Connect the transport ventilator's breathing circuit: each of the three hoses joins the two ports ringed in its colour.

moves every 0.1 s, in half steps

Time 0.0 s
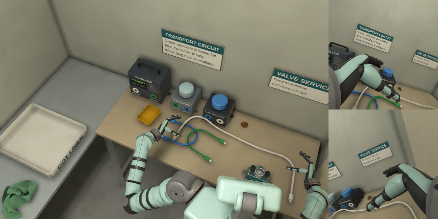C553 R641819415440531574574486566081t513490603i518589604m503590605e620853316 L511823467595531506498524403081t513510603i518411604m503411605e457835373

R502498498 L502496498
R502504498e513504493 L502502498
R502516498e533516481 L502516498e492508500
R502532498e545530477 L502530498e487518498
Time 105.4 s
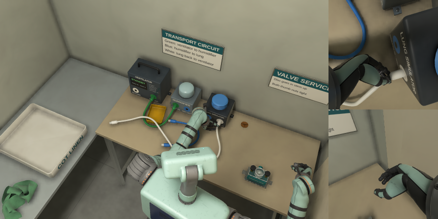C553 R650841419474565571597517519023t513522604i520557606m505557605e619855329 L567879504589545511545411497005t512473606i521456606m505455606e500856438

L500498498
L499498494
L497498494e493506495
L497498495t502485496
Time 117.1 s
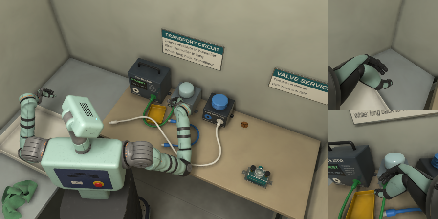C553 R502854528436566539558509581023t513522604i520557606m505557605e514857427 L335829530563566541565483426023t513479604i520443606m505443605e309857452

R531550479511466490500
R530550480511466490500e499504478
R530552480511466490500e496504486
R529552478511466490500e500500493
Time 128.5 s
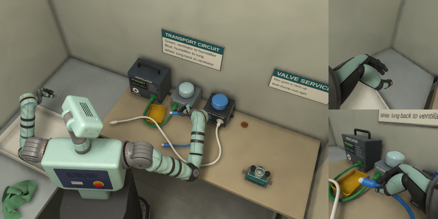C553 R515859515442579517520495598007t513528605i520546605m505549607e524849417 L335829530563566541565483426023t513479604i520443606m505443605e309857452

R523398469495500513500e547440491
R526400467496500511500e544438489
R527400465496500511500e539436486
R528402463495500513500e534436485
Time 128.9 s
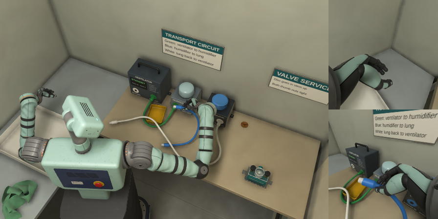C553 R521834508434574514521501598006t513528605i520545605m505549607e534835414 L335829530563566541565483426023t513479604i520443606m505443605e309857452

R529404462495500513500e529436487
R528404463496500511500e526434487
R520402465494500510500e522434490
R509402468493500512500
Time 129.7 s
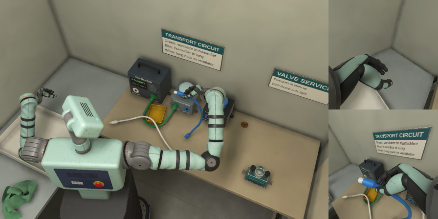C553 R521795497423563509521512597006t513528605i520545605m505549607e543807411 L335829530563566541565483426023t513479604i520443606m505443605e309857452

R412440511496500511500
R415444510497500510500
R428452509499500506500
R446462505
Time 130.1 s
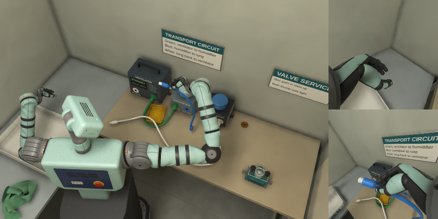C553 R500782500418557506520517597006t513528605i520545605m505549607e543796414 L335829530563566541565483426023t513479604i520443606m505443605e309857452

R469476501
hold
hold
R501498498499500502500
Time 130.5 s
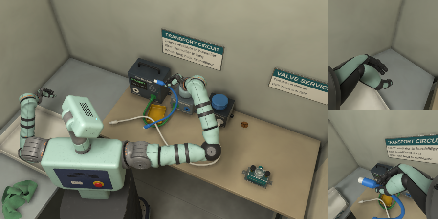C553 R496779500418557507520517597006t513528605i520545605m505549607e543793415 L335829530563566541565483426023t513479604i520443606m505443605e309857452

hold
hold
hold
hold
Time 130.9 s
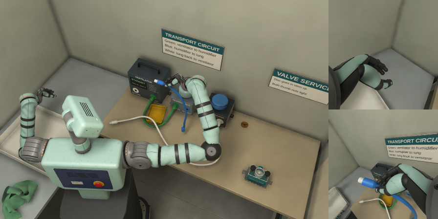C553 R497779501417556506520518596006t513528605i520545605m505549607e543793415 L335829530563566541565483426023t513479604i520443606m505443605e309857452

R498498496
hold
hold
hold
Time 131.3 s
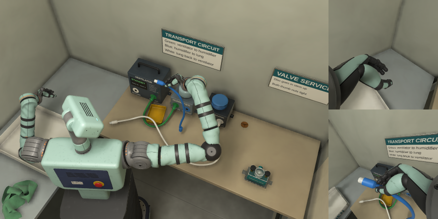C553 R496779500418556506520518596006t513528605i520545605m505549607e543793415 L335829530563566541565483426023t513479604i520443606m505443605e309857452

hold
hold
hold
hold
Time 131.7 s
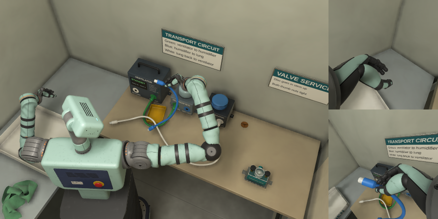C553 R496779500418556506520518596006t513528605i520545605m505549607e543793415 L335829530563566541565483426023t513479604i520443606m505443605e309857452

hold
hold
hold
hold
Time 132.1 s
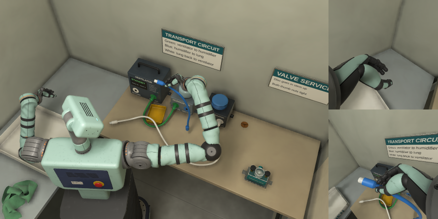C553 R496779500418556506520518596006t513528605i520545605m505549607e543793415 L335829530563566541565483426023t513479604i520443606m505443605e309857452

hold
hold
hold
hold
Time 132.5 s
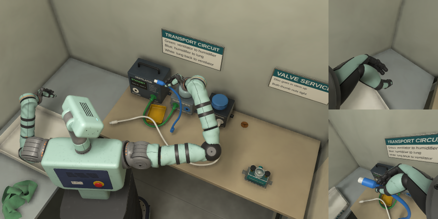C553 R496779500418556506520518596006t513528605i520545605m505549607e543793415 L335829530563566541565483426023t513479604i520443606m505443605e309857452

hold
hold
hold
hold
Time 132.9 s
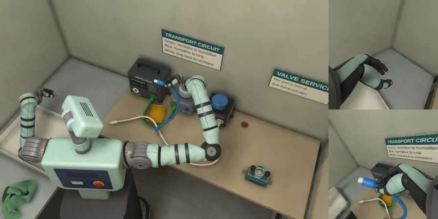C553 R496779500418556506520518596006t513528605i520545605m505549607e543793415 L335829530563566541565483426023t513479604i520443606m505443605e309857452

hold
hold
hold
hold
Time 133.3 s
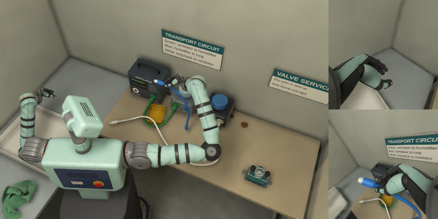C553 R496779500418556506520518596006t513528605i520545605m505549607e543793415 L335829530563566541565483426023t513479604i520443606m505443605e309857452

hold
hold
hold
hold
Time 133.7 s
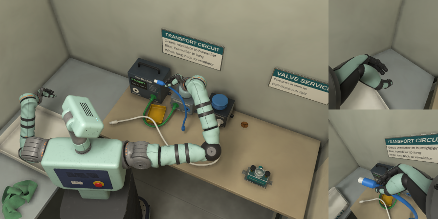C553 R496779500418556506520518596006t513528605i520545605m505549607e543793415 L335829530563566541565483426023t513479604i520443606m505443605e309857452

hold
hold
hold
hold
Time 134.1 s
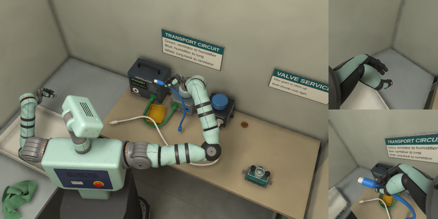C553 R496779500418556506520518596006t513528605i520545605m505549607e543793415 L335829530563566541565483426023t513479604i520443606m505443605e309857452

hold
hold
hold
hold
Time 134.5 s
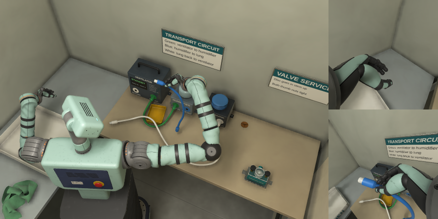C553 R496779500418556506520518596006t513528605i520545605m505549607e543793415 L335829530563566541565483426023t513479604i520443606m505443605e309857452

hold
hold
hold
hold
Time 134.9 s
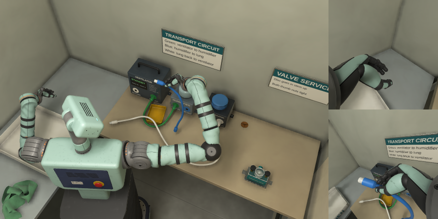C553 R496779500418556506520518596006t513528605i520545605m505549607e543793415 L335829530563566541565483426023t513479604i520443606m505443605e309857452

hold
hold
hold
hold
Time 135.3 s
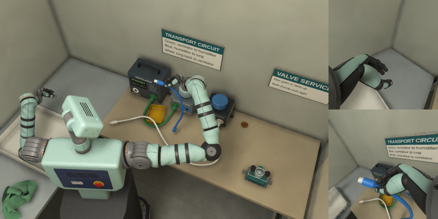C553 R496779500418556506520518596006t513528605i520545605m505549607e543793415 L335829530563566541565483426023t513479604i520443606m505443605e309857452

hold
hold
hold
hold
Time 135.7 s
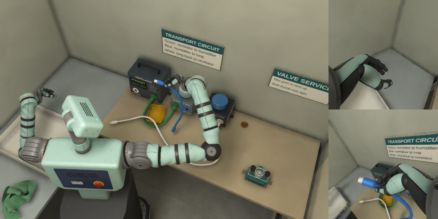C553 R496779500418556506520518596006t513528605i520545605m505549607e543793415 L335829530563566541565483426023t513479604i520443606m505443605e309857452

hold
hold
hold
hold
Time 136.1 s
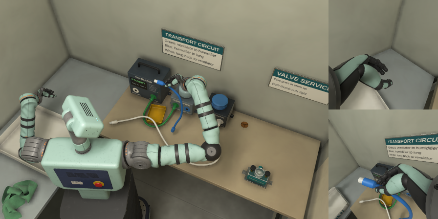C553 R496779500418556506520518596006t513528605i520545605m505549607e543793415 L335829530563566541565483426023t513479604i520443606m505443605e309857452

hold
hold
hold
hold
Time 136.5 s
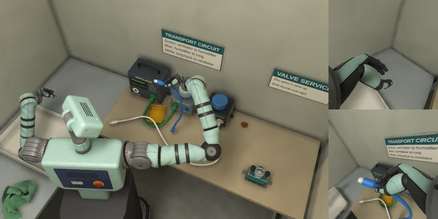C553 R496779500418556506520518596006t513528605i520545605m505549607e543793415 L335829530563566541565483426023t513479604i520443606m505443605e309857452

hold
hold
hold
hold
R499500497
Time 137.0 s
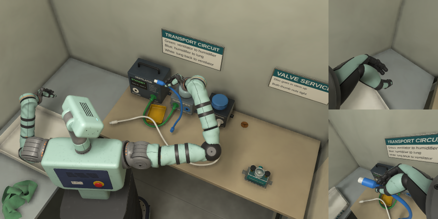C553 R496779500418556506520518596006t513528605i520545605m505549607e543793415 L335829530563566541565483426023t513479604i520443606m505443605e309857452

R509516496500504500500
R521536496500508500500
R531554495496516502500
R536564493493526505500t501514495i499496498m500491496
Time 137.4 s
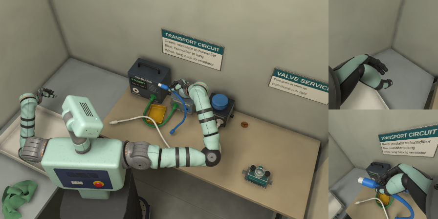C553 R502789500418555513528520594006t513528605i520545605m505549607e543801412 L335829530563566541565483426023t513479604i520443606m505443605e309857452

R536562491491532507500t501512497i499497499m500492497
R530556492490536506500t501514495i499496498m500491496
R527552493490536506500t501515495i499495498
R527552493490534506500t501516494i498494498m500490495e491534467
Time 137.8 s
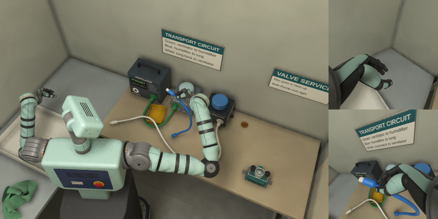C553 R510802500421552531551529581006t513528605i520546605m505549607e542810404 L335829530563566541565483426023t513479604i520443606m505443605e309857452

R527552493491536507500t501515495m500491496
R526554495491536507500t501514496i499495499
R527552493490534506500t501512497i499496499m499492497
R527552493490534506500t500511497m499493497
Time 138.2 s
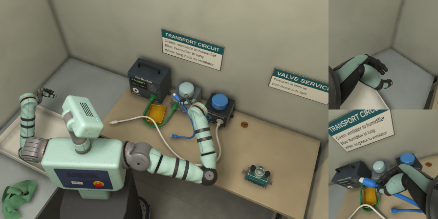C553 R516815499429551548569537562006t513528605i520546606m506549607e539816397 L335829530563566541565483426023t513479604i520443606m505443605e309857452

R526552495490536506500t500510497
R526552495490536506500t500512496m499492496
R527552493491536507500t501513496i499495498m499491496
R526552495491536507500t500512496i499496498e493514489
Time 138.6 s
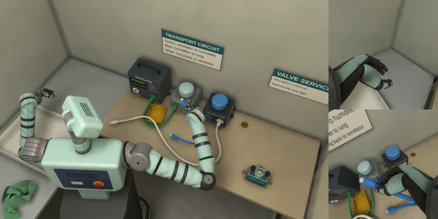C553 R523828499442551563581545538006t513528605i520546606m506549607e538818392 L335829530563566541565483426023t513479604i520443606m505443605e309857452

R526552495490536506500t500511497m499492497e496512495
R526552495490534506500t501513496
R526552495490534506500t501514496i499495498m499491496
R525550496490536506500t501516495i499494498m499490496
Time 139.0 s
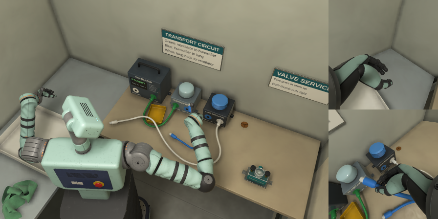C553 R530840498457554572585551512006t513528605i520546605m505549607e537820391 L335829530563566541565483426023t513479604i520443606m505443605e309857453

R525550496490536506500t501517494
R526550495491536507500t502518494i499493498m500489495
R528552496491536507500m500489495
R528552496491536507500e490544522
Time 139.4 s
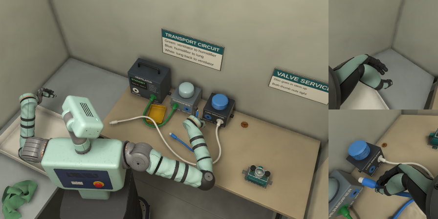C553 R537853498475557578582555485006t513528606i520545605m506549607e537821394 L335829530563566541565483426023t513479604i520443606m505443605e309857453

R533556496490536506500e456616532
R532564500490534506500e426652547
R532574509493524505500e417632551
R533578515496514502500e423598545
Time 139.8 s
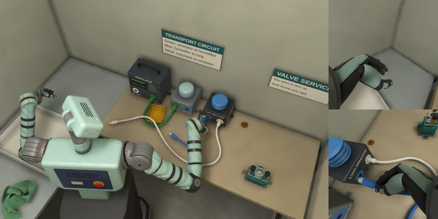C553 R545869499489561578574558465006t513528606i520545605m506549607e524848402 L335829530563566541565483426023t513479604i520443606m505443605e309857452

R527566518e439566541
R517548519e458542536
R507522511e478520522
R502504504
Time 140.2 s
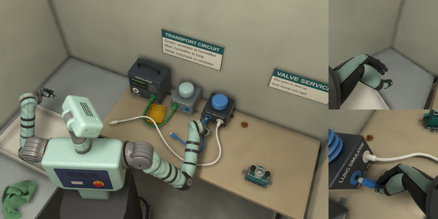C553 R548878503490562578573557464006t513528606i520545605m506549607e514858409 L335829530563566541565483426023t513479604i520443606m505443605e309857452

R501496498500502500500t501515495i498496498m499491496
Rt500511497i499498499m499492497
hold
hold
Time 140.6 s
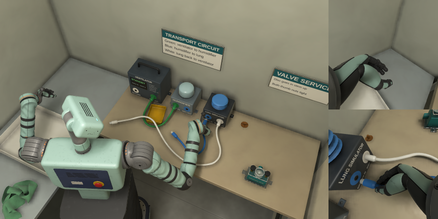C553 R549878503491562578573557463007t513528606i520546605m506548607e514859410 L335829530563566541565483426023t513479604i520443606m505443605e309857452

hold
hold
R500496500
hold
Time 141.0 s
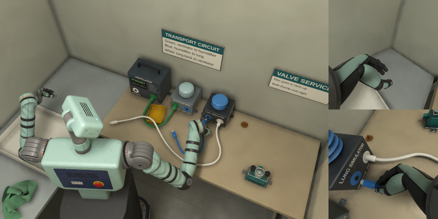C553 R549878503491562578573557463006t513528606i520545605m506548607e514859410 L335829530563566541565483426023t513479604i520443606m505443605e309857452

hold
hold
hold
hold
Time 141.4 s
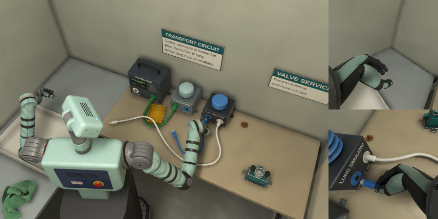C553 R549878503491562578573557463006t513528606i520545605m506548607e514859410 L335829530563566541565483426023t513479604i520443606m505443605e309857452

hold
hold
R502498501510506494500e475518499
R502498504519514491500e453532500
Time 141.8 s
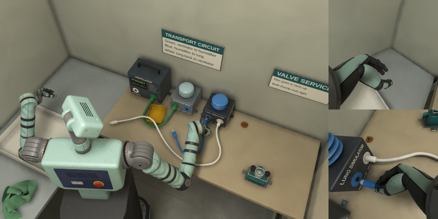C553 R549878504495558581573557464006t513528606i520545605m506548607e512860410 L335829530563566541565483426023t513479604i520443606m505443605e309857452

R499496502514510492500t500512497i499497499
Rt501514496i499496498m499492496
Rt500511497i499497499
R501498498t500511497m499492497
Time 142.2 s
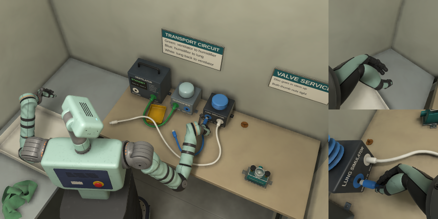C553 R549877504499555584574557464006t513528606i520545605m506549607e508863410 L335829530563566541565483426023t513479604i520443606m505443605e309857452

hold
hold
hold
hold
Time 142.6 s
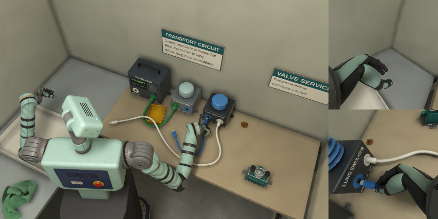C553 R549878504499555584574557464006t513528606i520545605m505548607e508863410 L335829530563566541565483426023t513479604i520443606m505443605e309857452

R499496502502506501500e487510514
R500496504502510501500e478516526
R502496508500506500500e482512527
R506498510e488506525
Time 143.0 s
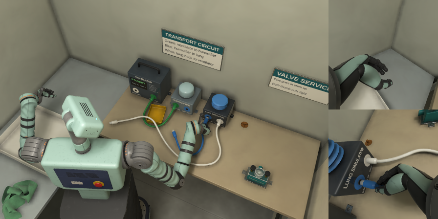C553 R550877505502555584572558461006t513528606i520545605m505548607e505865413 L335829530563566541565483426023t513479604i520443606m505443605e309857452

R506498510e489506523
R505496507e491506520
R502496504
hold
